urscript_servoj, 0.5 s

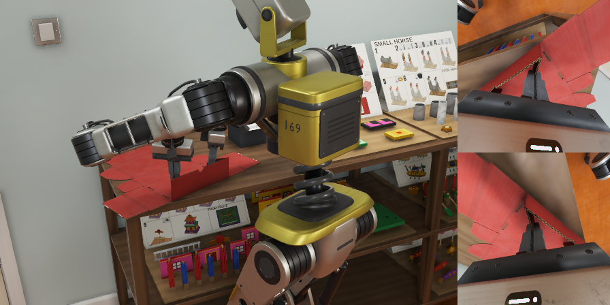R joints 66 31 -87 108 60 -80 24, 410 -64 57, 16 10 -98, -80 59 -7, 2. L joints 65 34 -85 110 59 -81 27, 407 77 58, 17 -9 -98, 76 65 6, 2. Torso joints 392. Base. Camera -781 866 718, 71 -59 -38, -66 -75 -4
servoj([1.1546, 0.5484, -1.5100, 1.8892, 1.0489, -1.3954, 0.4136]) # right
rq_move(250) # right
servoj([1.1324, 0.5890, -1.4851, 1.9244, 1.0360, -1.4145, 0.4732]) # left
rq_move(250) # left
set_torso([0.392])
set_base([0.000, 0.000, 0.0000])

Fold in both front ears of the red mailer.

servoj([1.1631, 0.5485, -1.5316, 1.8982, 1.0754, -1.3750, 0.2172]) # right
rq_move(217) # right
servoj([1.1429, 0.5768, -1.5153, 1.9340, 1.0503, -1.4020, 0.2932]) # left
rq_move(218) # left
set_base([0.000, 0.000, 0.0002])
